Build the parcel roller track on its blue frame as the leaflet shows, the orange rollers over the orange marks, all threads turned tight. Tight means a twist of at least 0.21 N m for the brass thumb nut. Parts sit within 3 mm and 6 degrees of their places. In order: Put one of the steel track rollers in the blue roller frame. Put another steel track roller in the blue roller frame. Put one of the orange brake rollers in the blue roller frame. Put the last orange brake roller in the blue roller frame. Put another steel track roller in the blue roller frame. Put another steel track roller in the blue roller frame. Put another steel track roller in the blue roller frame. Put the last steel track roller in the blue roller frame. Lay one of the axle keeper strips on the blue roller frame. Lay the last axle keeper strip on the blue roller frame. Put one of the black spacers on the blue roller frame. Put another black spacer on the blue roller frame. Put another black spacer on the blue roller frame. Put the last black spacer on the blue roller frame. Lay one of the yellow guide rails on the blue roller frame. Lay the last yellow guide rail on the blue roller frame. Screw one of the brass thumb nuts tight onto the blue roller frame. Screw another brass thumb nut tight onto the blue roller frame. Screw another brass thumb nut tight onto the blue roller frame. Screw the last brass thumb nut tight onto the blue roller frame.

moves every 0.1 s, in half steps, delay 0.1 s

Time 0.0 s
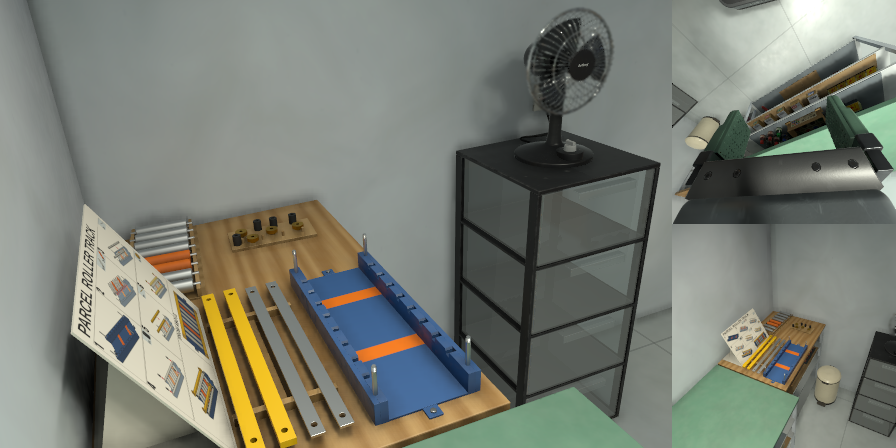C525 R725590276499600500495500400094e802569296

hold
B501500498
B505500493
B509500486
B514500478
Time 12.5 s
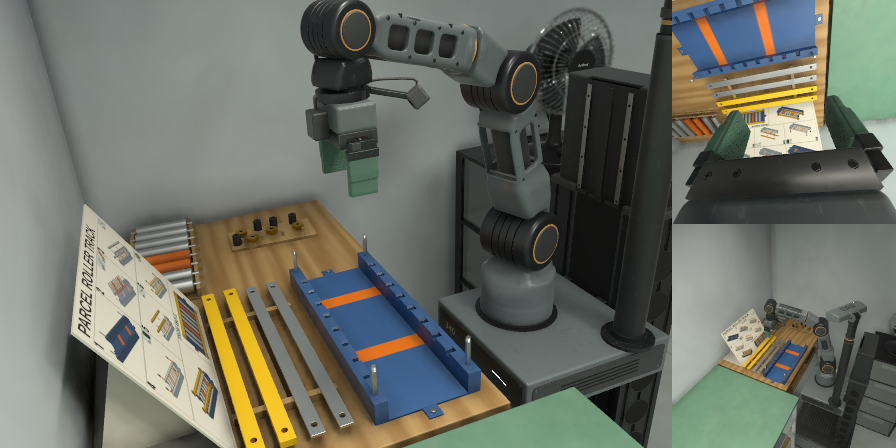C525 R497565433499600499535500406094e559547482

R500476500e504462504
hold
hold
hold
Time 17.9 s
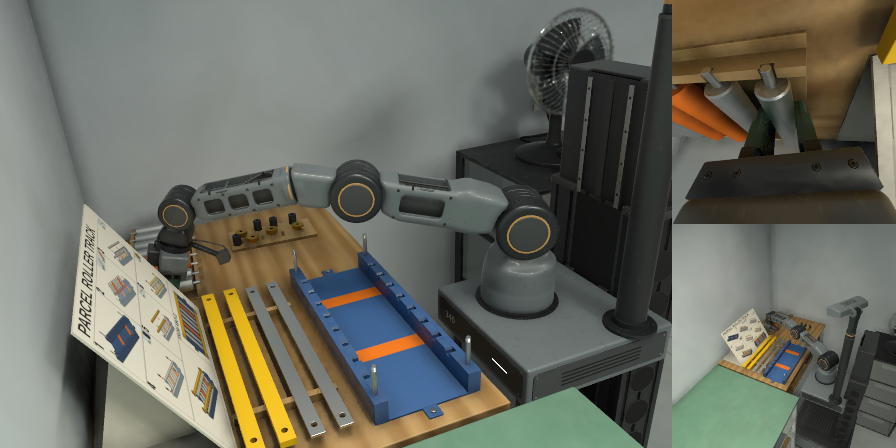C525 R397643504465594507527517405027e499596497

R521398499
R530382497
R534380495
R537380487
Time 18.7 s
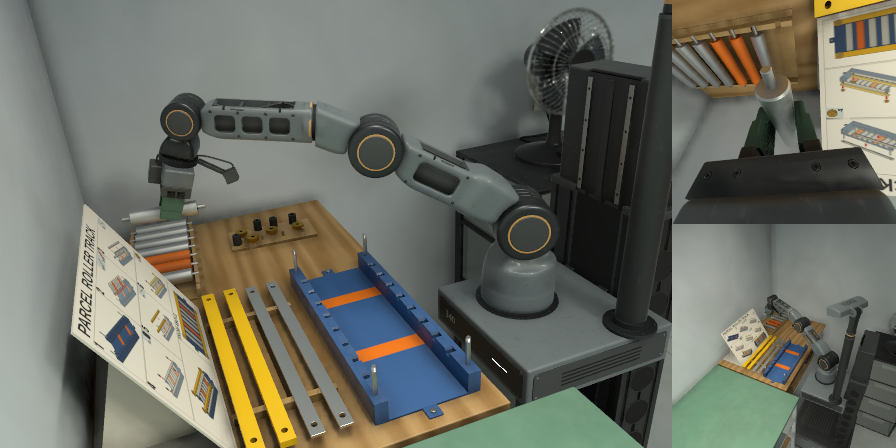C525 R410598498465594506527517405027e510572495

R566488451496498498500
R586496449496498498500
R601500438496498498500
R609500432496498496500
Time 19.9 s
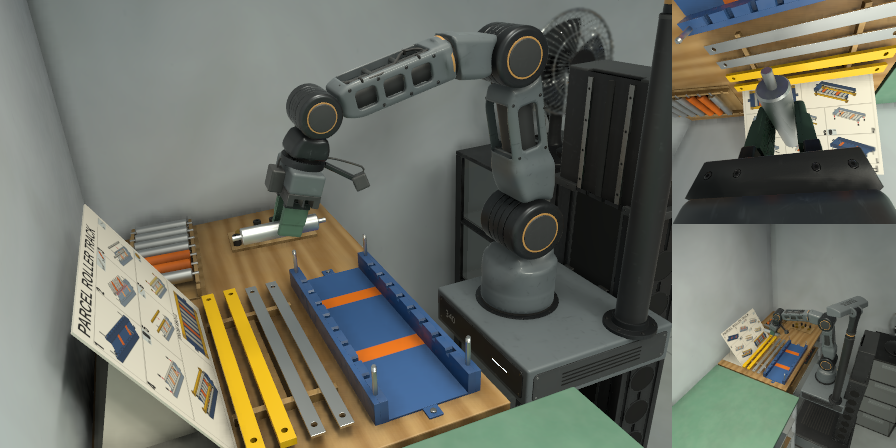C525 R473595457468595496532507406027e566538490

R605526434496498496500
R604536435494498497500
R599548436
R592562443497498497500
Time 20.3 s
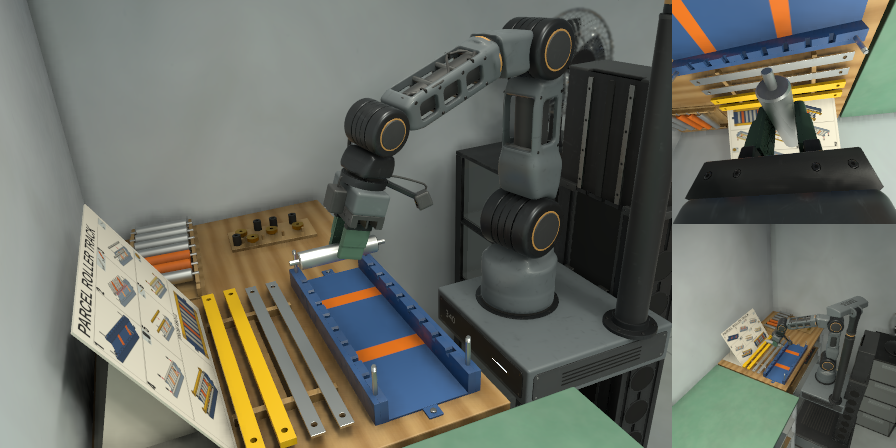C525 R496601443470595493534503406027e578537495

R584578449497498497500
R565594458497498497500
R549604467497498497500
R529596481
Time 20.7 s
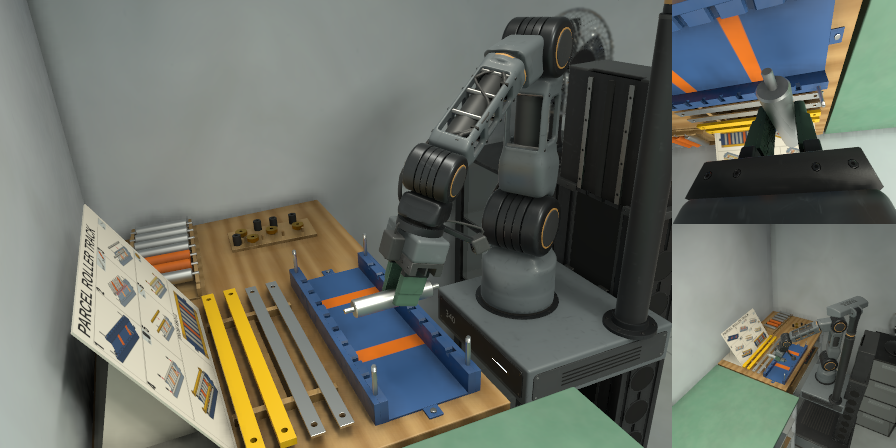C525 R514617432471595491535501406027e578537497

R514578492
R504546499
R500516500
hold
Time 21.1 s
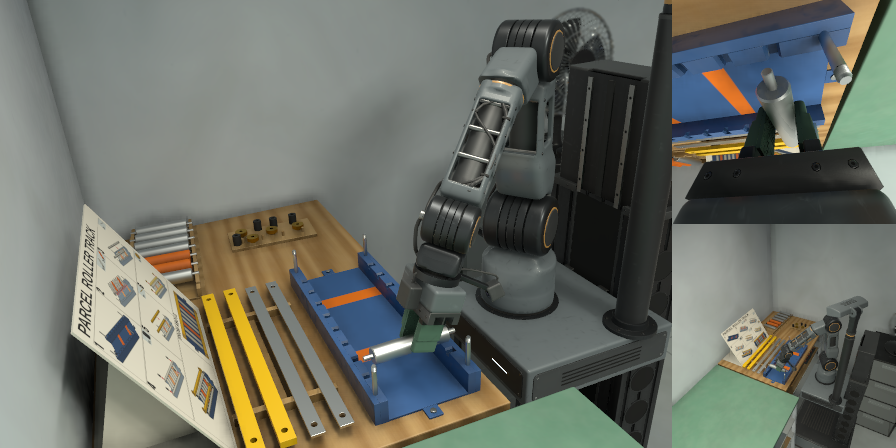C525 R518634430472595490535500406027e573537490

hold
hold
R499518499499500501500
R499536496
R500536497499500501500
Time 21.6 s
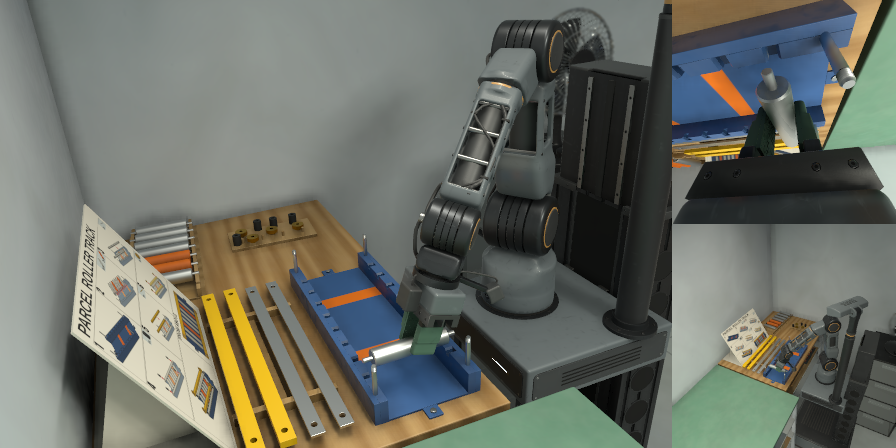C525 R518636430471595489535500406027e572537489

R500526500
R500518500
R500514500
hold
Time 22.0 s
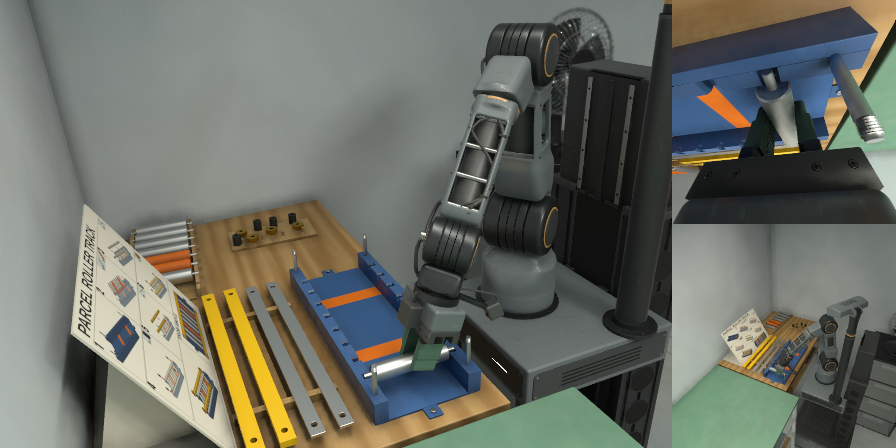C525 R517642429471595489535500406027e569538485

R500502500
hold
hold
R500500500500500500510
R500500500500500500507
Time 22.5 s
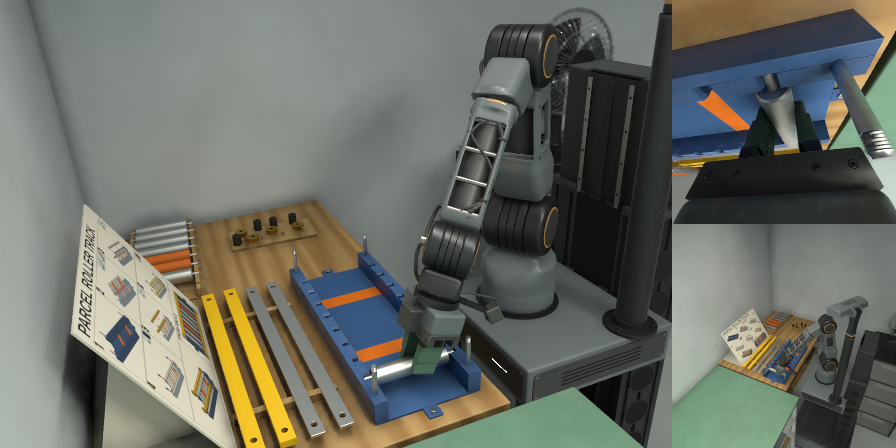C525 R517643429471595489535500406027e568538484

hold
hold
R500494500
R500474500
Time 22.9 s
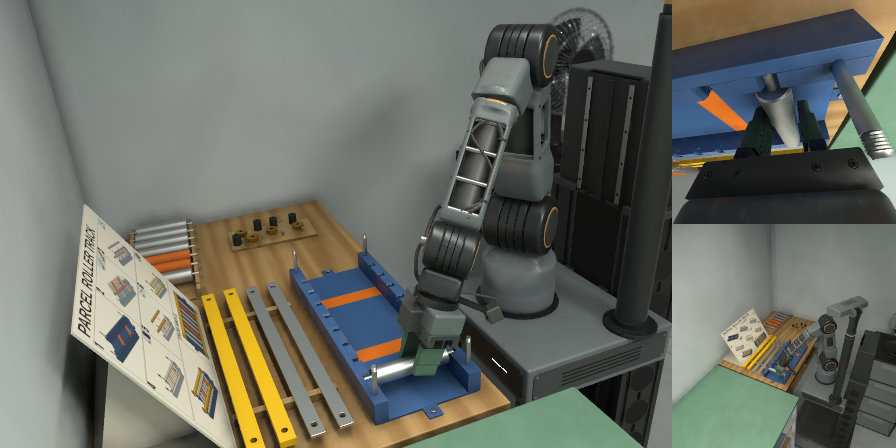C525 R517643429471595489535500406034e568538484

R494452505
R465448527501502501500
R431456552
R409470567503502503500
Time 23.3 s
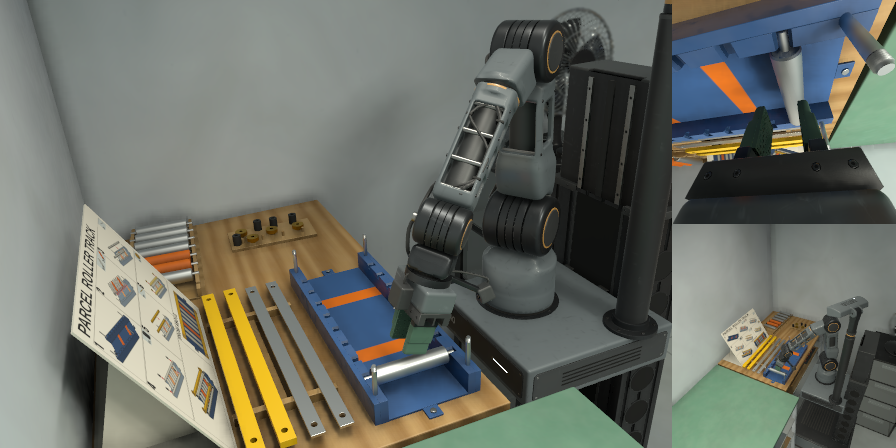C525 R512634433470595489534500406034e572537490

R400482575
R396492579503502503500
R393494579501502504500
R393496579503502506500
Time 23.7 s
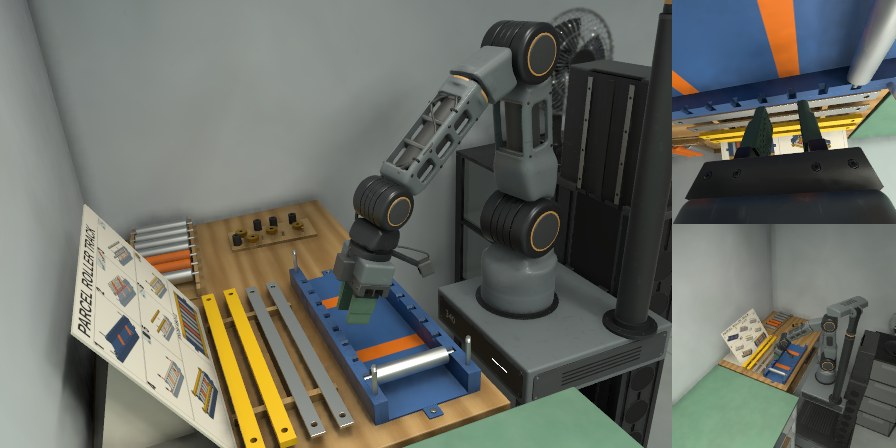C525 R491630449469594491533502406034e569538490

R394498580
R393500582504502504500
R392500580
R393502579503502506500
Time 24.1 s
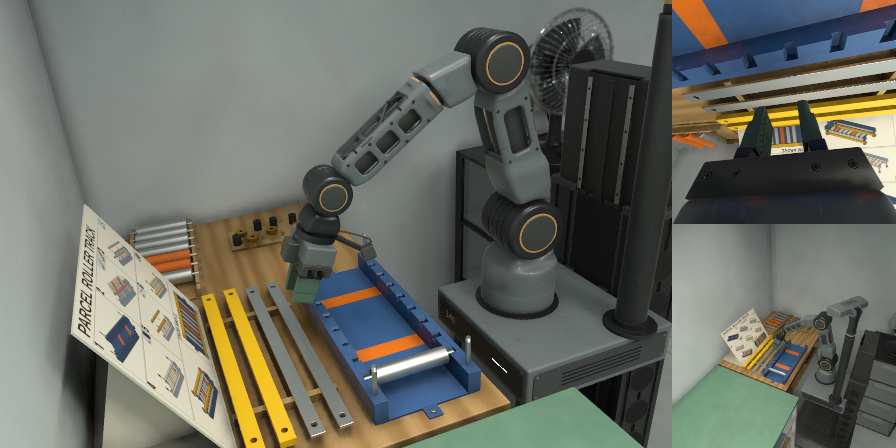C525 R467629466466594493532504405034e557540488

R394502580503504506500
R394502580
R394504580501502504500
R394506580503502506500
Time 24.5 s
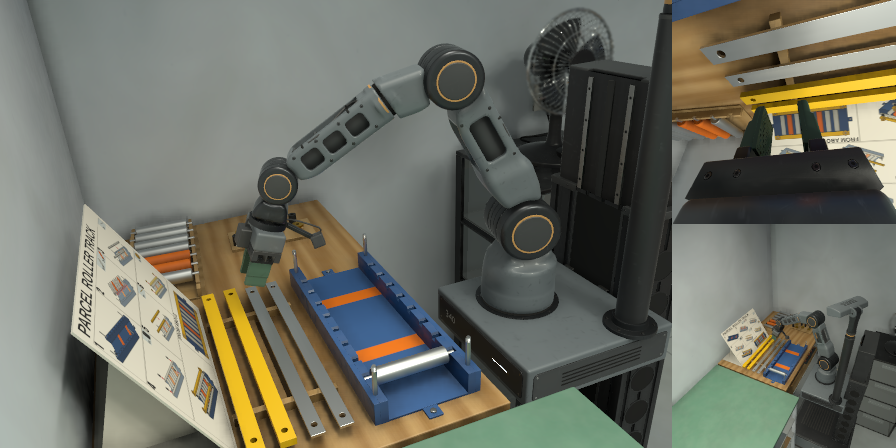C525 R445629483464593494531506405034e541545491

R393508579
R393510579503502503500
R393512579503502506500
R397516578503502506500
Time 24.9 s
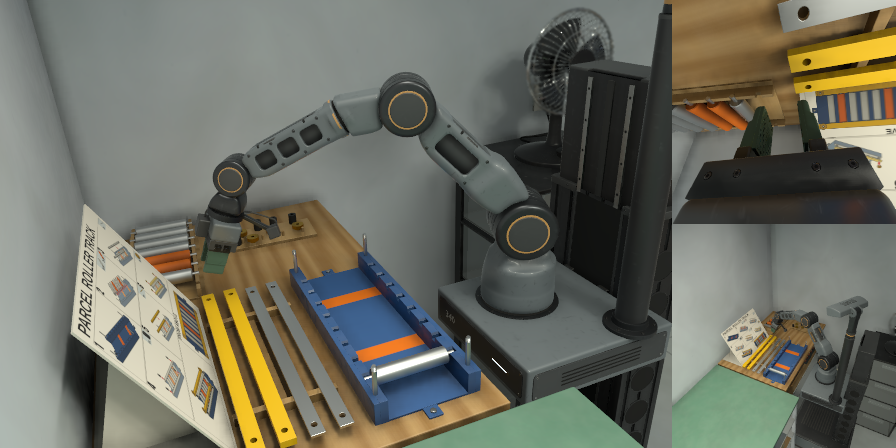C525 R422630501461592496529508405034e523557497

R403522572501502504500
R422530557503502503500
R448532538503502503500
R474522519
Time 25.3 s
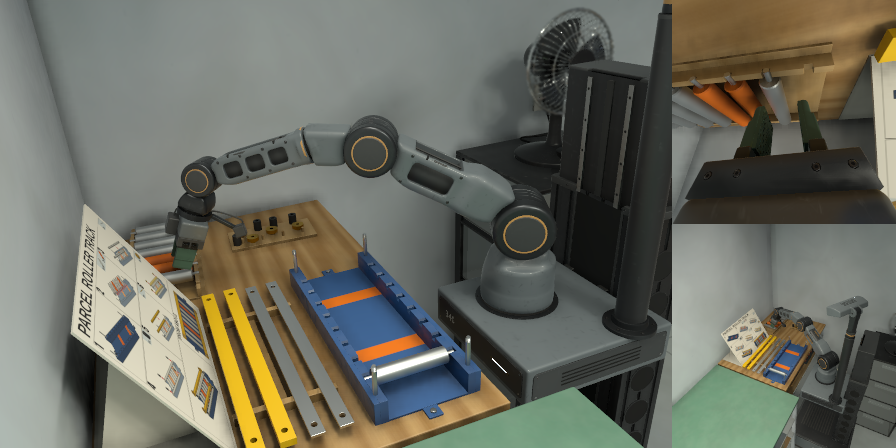C525 R403635514459591498528510405034e508577503

hold
hold
hold
hold
hold
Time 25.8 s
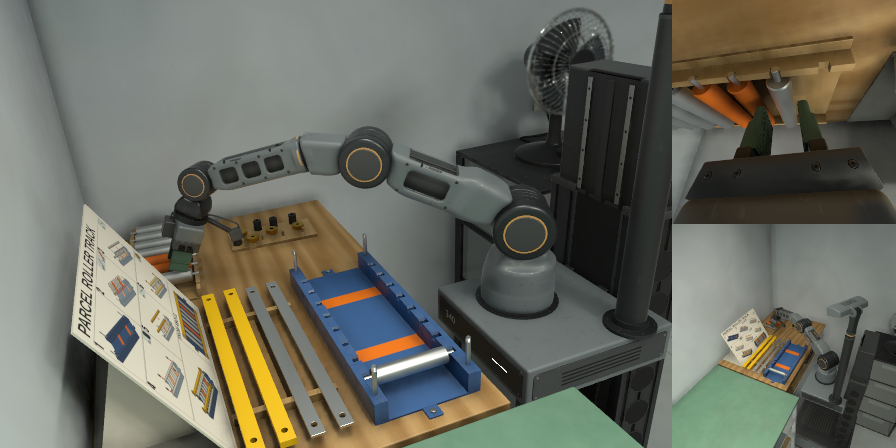C525 R401636516458591498528511405034e505582505

R484518498
R473536498499500501500
R473544498
R482534498
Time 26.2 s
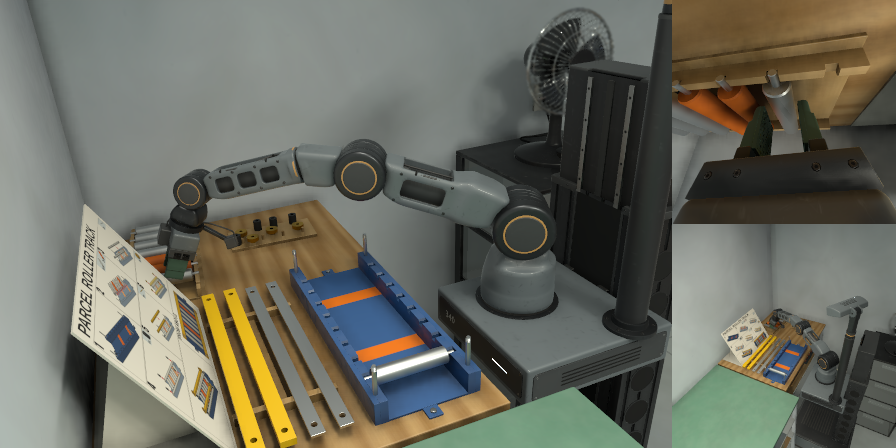C525 R398642516458591497528510404034e503588505

R490520498
hold
R500500500
hold
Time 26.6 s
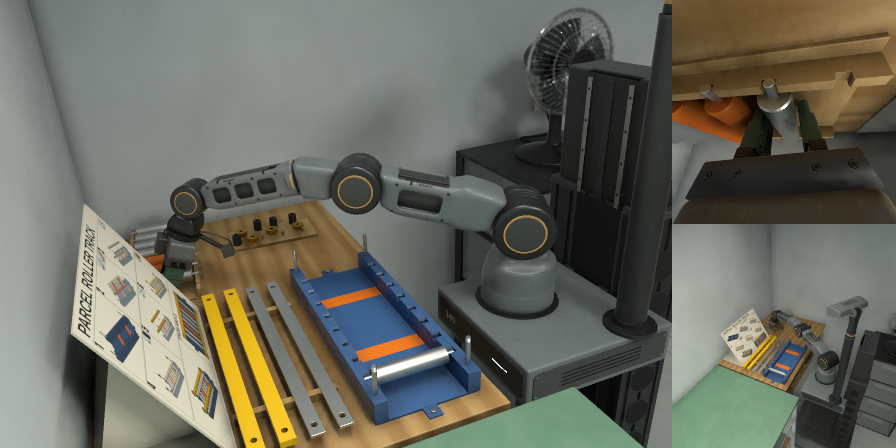C525 R396645515458591497528510404034e500595505

R500500500500500500466
hold
hold
hold
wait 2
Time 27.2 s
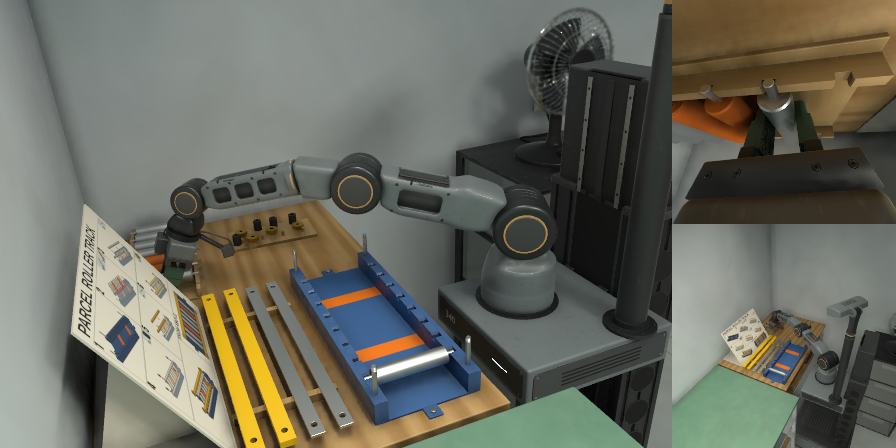C525 R396645515458591497528510404028e500595505

R500496500
R500474500
R503448500
R514420498
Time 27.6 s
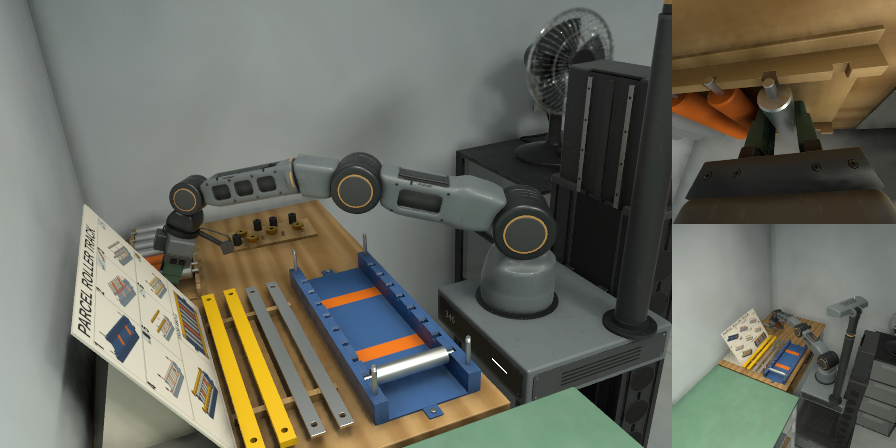C525 R396642515458591497528510404027e500595505

R531404495
R557410493
R577430491497498500500
R597448489496498498500
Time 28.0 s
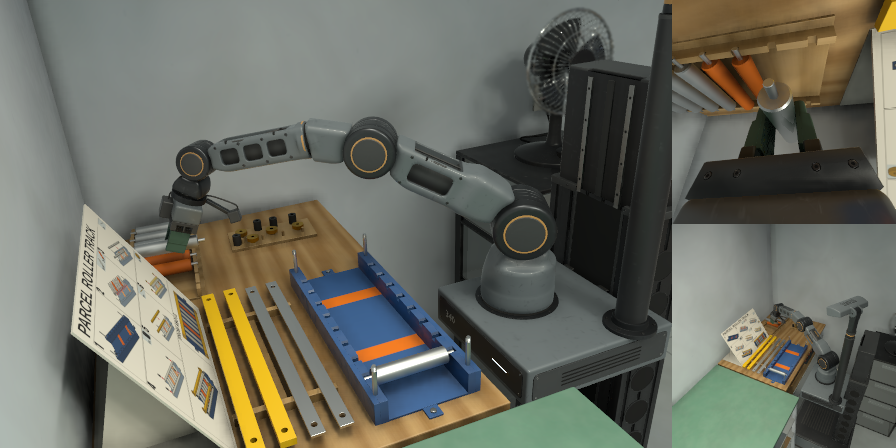C525 R405623514457590497528510404027e507577504

R612460485496496496500
R622472484
R625482484496498498500
R628490484494496497500
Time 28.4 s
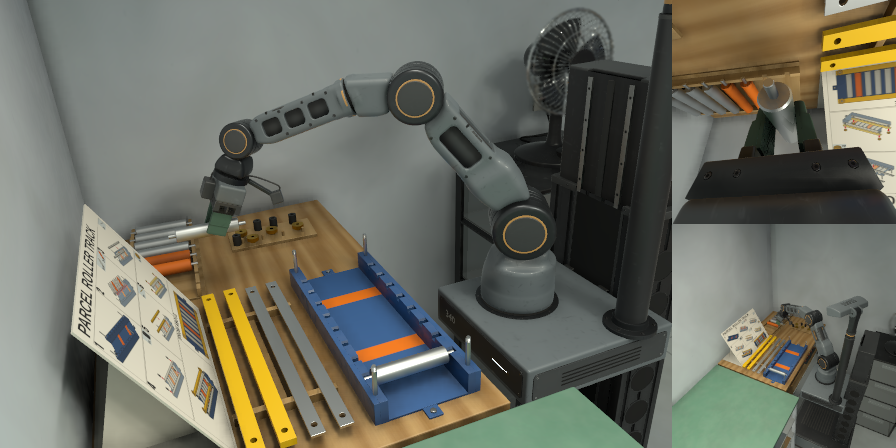C525 R429616511458591494530507405027e528553501

R628498484496496496500
R628504484496496496500
R626508482
R626516482496498498500
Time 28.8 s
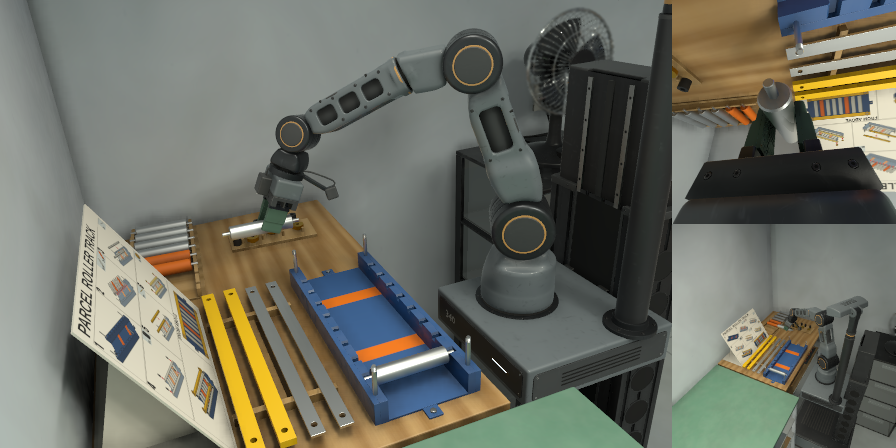C525 R457615508460591490532504405027e552541498

R625526484494496497500
R615544485
R601560487497498497500
R570568492497498497500
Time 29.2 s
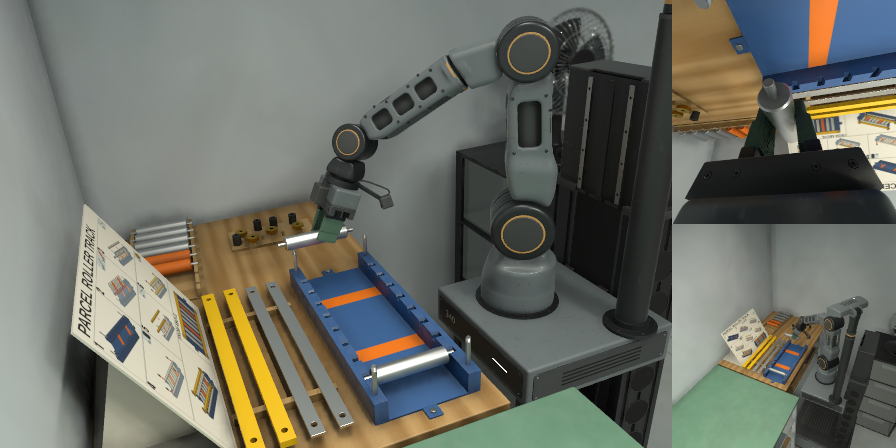C525 R483623504461591487534501406027e573537494

R537566495
R514544498
hold
hold
